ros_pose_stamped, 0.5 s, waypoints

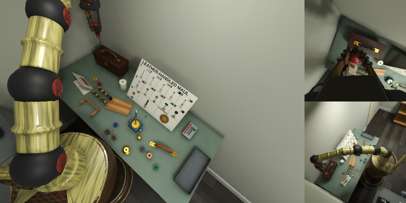R 826 186 309, 0 1 -100, 3 -100 -1, 31. Base. Camera 54 -276 886, 50 0 -87, 20 -97 12
pose: {position: {x: 0.8264, y: 0.1858, z: 0.3088}, orientation: {x: -1.000, y: -0.015, z: 0.002, w: 0.005}}
gripper: {position: 0.0308}
base: {forward: 0.0000, left: 0.0000, turn_left: 0.000}

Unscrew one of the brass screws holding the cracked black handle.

pose: {position: {x: 0.8298, y: 0.1851, z: 0.3085}, orientation: {x: -0.851, y: 0.525, z: 0.003, w: 0.004}}
gripper: {position: 0.0215}
